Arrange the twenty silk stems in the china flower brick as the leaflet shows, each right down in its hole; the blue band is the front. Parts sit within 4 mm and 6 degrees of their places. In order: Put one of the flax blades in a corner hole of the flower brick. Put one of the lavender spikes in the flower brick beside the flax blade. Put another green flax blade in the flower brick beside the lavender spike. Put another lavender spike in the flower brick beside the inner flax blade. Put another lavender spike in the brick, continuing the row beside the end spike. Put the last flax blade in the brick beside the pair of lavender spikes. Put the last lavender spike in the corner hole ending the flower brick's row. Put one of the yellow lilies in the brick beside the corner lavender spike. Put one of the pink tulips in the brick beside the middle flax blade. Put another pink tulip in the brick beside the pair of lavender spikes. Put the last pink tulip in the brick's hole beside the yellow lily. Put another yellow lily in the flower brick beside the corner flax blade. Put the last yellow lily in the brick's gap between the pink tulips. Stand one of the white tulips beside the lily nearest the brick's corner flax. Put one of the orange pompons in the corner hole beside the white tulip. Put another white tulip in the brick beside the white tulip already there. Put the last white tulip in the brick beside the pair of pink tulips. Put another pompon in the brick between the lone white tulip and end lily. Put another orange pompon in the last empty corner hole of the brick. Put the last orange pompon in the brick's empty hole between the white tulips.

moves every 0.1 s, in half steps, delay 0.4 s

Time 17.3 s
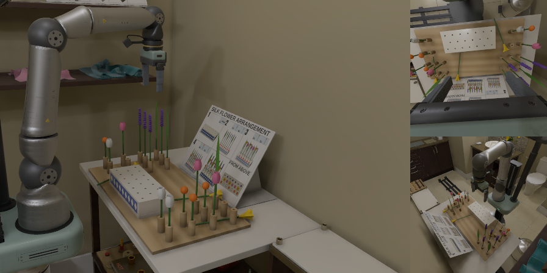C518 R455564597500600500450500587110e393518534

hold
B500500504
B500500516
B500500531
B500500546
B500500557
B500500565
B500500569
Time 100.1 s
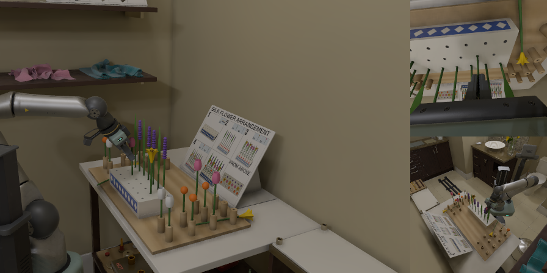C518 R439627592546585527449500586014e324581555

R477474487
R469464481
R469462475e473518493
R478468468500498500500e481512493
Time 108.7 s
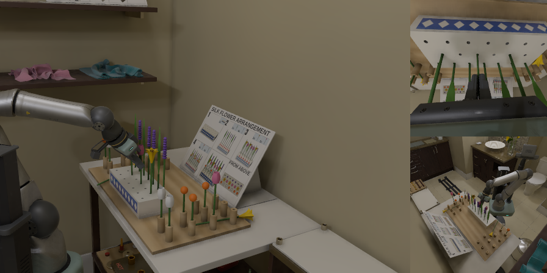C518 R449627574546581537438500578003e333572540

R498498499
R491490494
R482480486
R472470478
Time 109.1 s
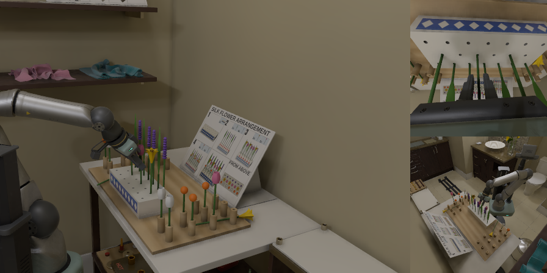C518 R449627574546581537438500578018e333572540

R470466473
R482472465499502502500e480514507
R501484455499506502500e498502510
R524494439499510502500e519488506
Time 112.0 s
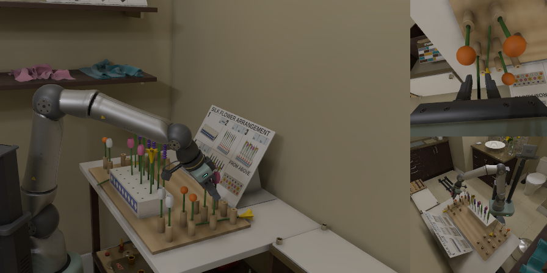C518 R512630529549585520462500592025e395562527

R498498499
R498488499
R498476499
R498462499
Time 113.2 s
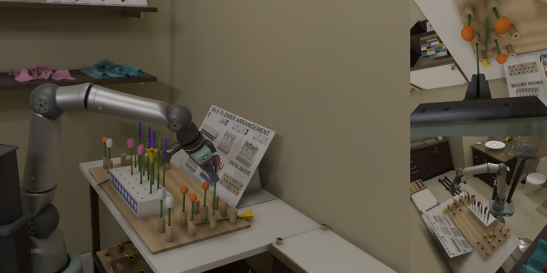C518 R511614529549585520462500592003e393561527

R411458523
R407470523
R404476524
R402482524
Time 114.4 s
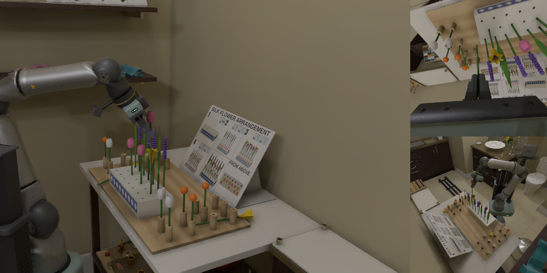C518 R459589544549585520462500592003e344567540

R534552555
R541548542
R533540526
R520534510501500498500e510494506
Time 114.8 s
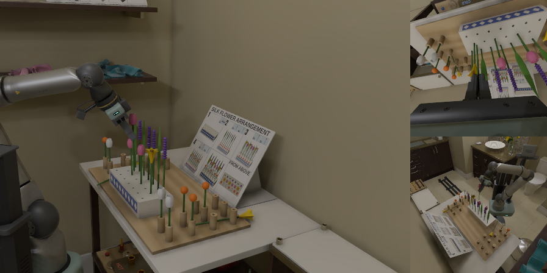C518 R446596555549585520462500592003e331573544

R507530503
R500520500
R498514499
hold
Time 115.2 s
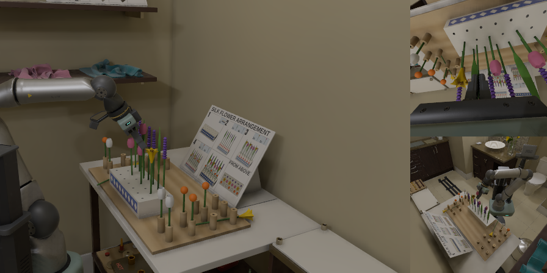C518 R454606564549585520462500592003e336571544

R500502500
hold
hold
R498506499
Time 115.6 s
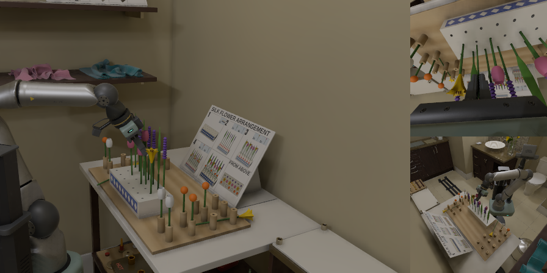C518 R454611565549585520462500592003e336571544

R498514499
R498522499
R501526498
R500534500
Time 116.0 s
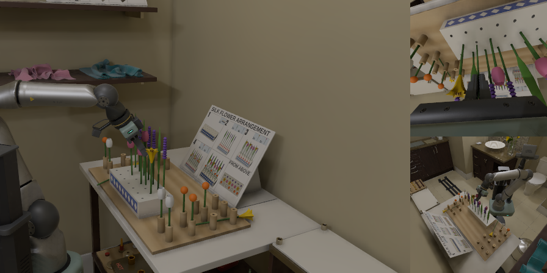C518 R454612565549585520462500592003e336571544

R500542500
R500544500e501502503
R500538500
R500526500
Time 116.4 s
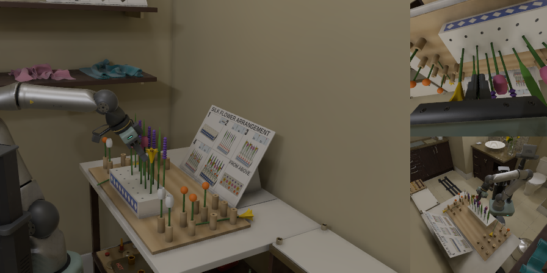C518 R454617564549585520462500592003e335571544

R500514500
R500506500
hold
R500502500
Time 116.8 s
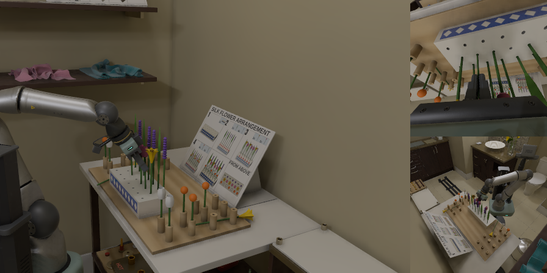C518 R454626564549585520462500592003e335571544

hold
R500502500500500500515
hold
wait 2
R498498499
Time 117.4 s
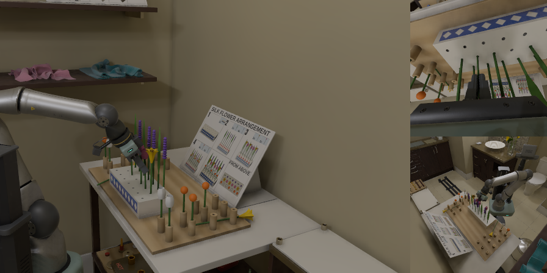C518 R454627564549585520462500592003e335571544

R491490496
R481480493
R470468488
R464460483
R468458472e473516504
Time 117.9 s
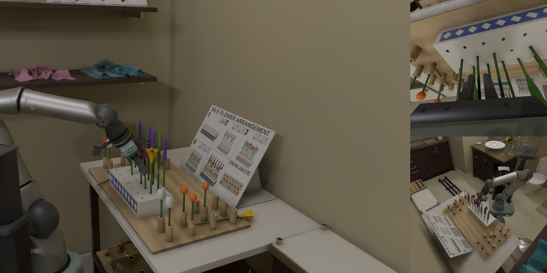C518 R454627564549585520462500592018e335571544

R484462459499500502500e488506502
R511468440498500506500e521486495
R534474425496502511500
R554484423493502517500
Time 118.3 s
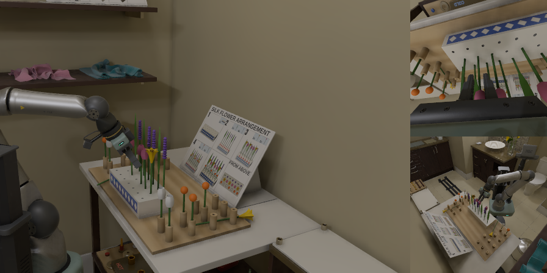C518 R447619561549584521462500592018e329574543

R565492429493500519500
R575500437492500520500
R579506443491502522500
R582510451490502524500
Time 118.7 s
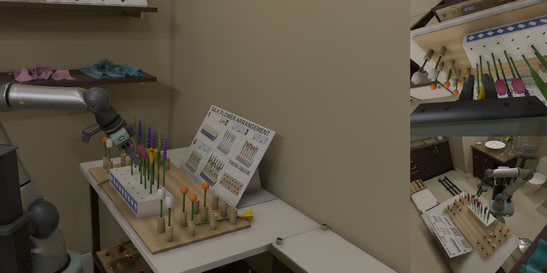C518 R451612547545588518462500593018e333572543

R583514458489502523500
R585516465489502523500
R585520471490500524500
R583524481490500526500
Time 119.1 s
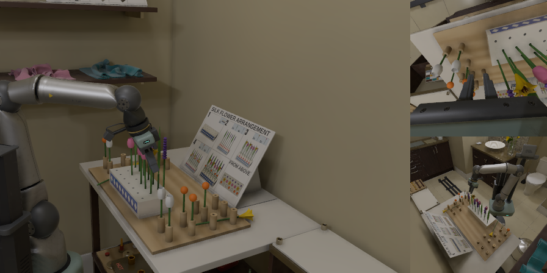C518 R468613534529595512463499593018e357562537

R582526488490502526500
R579530495489502528500e637538470
R576534504489502528500
R569538515489502528500
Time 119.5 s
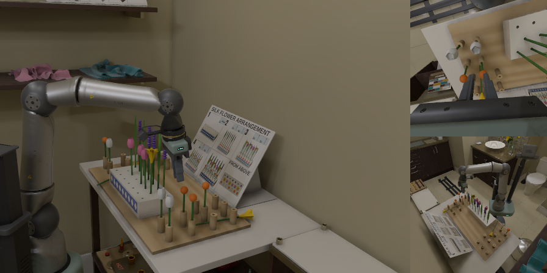C518 R486617526510599504463500593018e386560529

R559542525488500530500
R544550535489500528500
R530558544490500524500
R511566543494500515500
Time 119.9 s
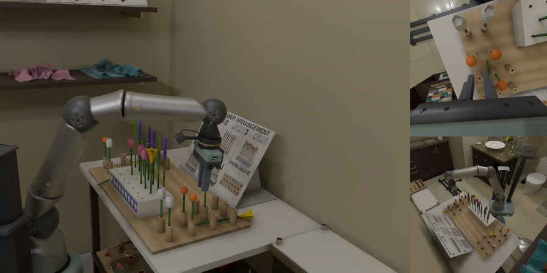C518 R503623526489599496465500594018e416568523

R500572537
R494560519
R499548508
R500526500
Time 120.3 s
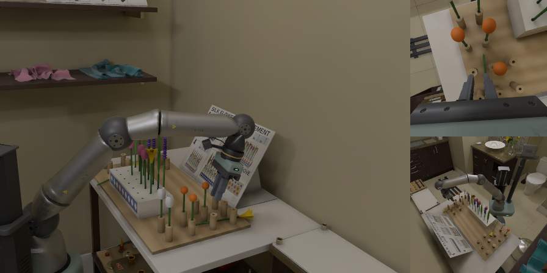C518 R512635535469594488465500594018e439583527

hold
hold
hold
R503520499
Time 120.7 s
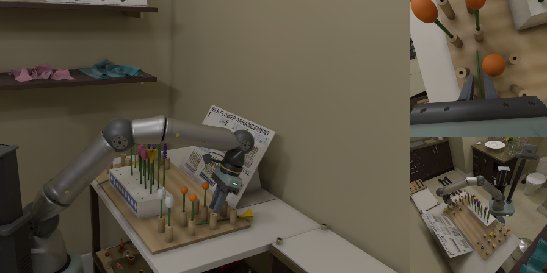C518 R511647538469594488465500594018e441584529

R504538500
R503540499
R500530500
R500518500
R500510500
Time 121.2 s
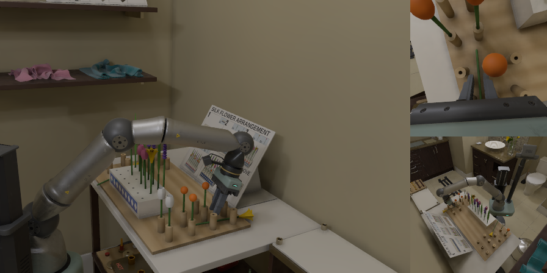C518 R512649538469594488465500594018e441584529

hold
hold
R500500500500498500482
hold
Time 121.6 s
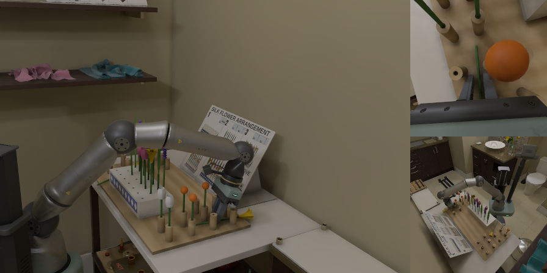C518 R512656538469594488465500594018e443586529

hold
hold
R500498500
R500490500
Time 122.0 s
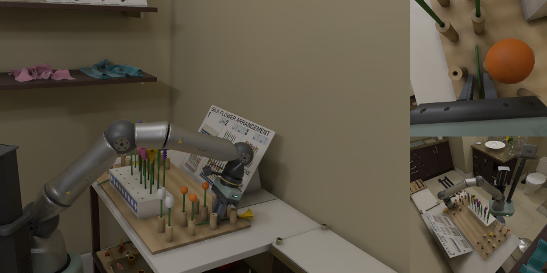C518 R512656538469594488464500593006e443586529

R500478500
R500466500
R500456500
R500446500
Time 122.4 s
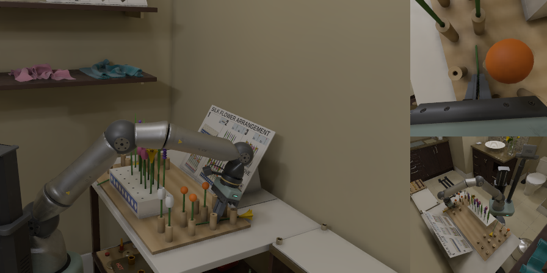C518 R512656538469594488464500593003e443586529

R500444500
R500464500
hold
hold
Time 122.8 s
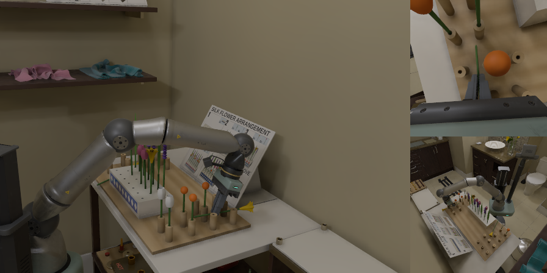C518 R512648538469594488464500593003e442585529

hold
R499458497502500494500e490492492
R496414494504500491500e480482490
R487394489505500487500
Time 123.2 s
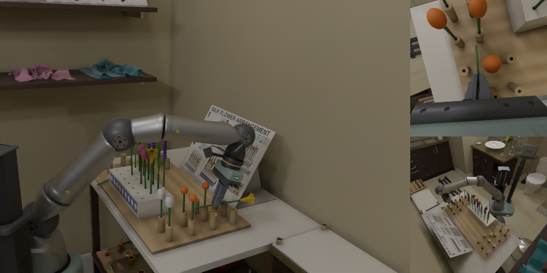C518 R512642538469594488464500593003e441584530

R483398489506500485500
R474398485507502483500
R467402485507500481500
R458406486508500480500
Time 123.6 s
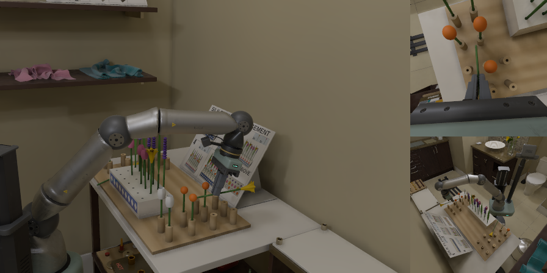C518 R511629537474596490464500593003e439582529

R450410491509500478500
R441416496510500476500
R432422503510500474500
R425430511508500473500
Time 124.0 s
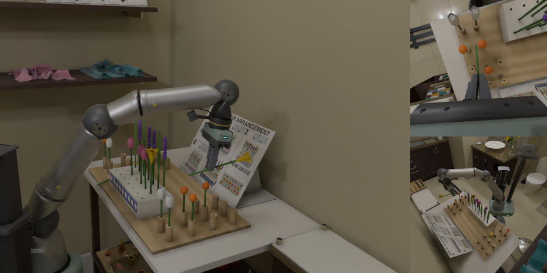C518 R505607534487599495464500593003e428574527

R422436518509500471500
R420446528511500472500
R415452535511502472500
R416462544511504472500
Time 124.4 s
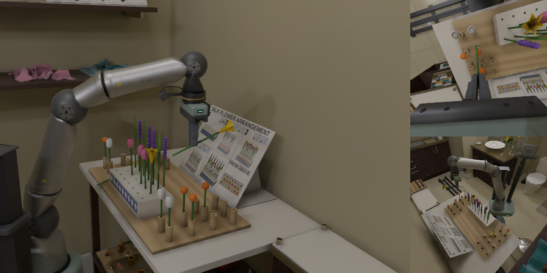C518 R491589534506600503464500593003e407565527

R415470552512504470500e366512539
R418480560510506470500
R420488565510508470500
R425498569509508471500
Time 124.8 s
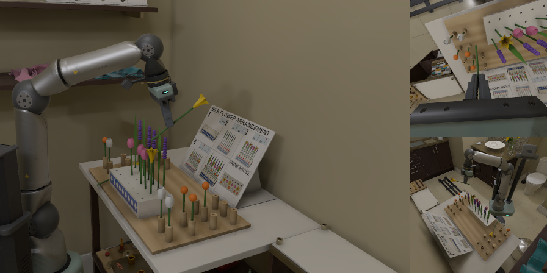C518 R473578540528596510465500594003e379560531

R430506573509508471500e386550532
R437514578507508471500e393558535
R442522582507508471500e402564534
R448532583507508473500e411570535
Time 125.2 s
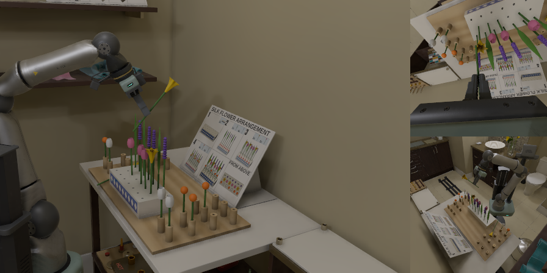C518 R455574553550585516470500595003e349565539

R455540581507508473500e418574538
R466550581507508473500
R473558578506510474500
R480568572505508476500
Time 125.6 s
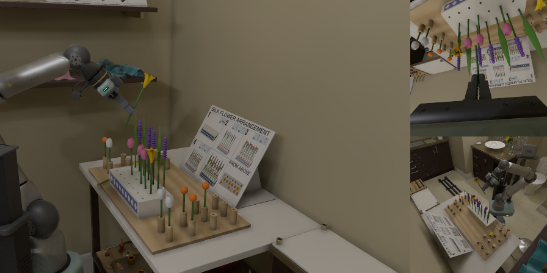C518 R441578571568571516476500597003e325577546

R487576566503506475500e452584545
R494584553503506477500
R498592544503506482500
R500588528503504486500
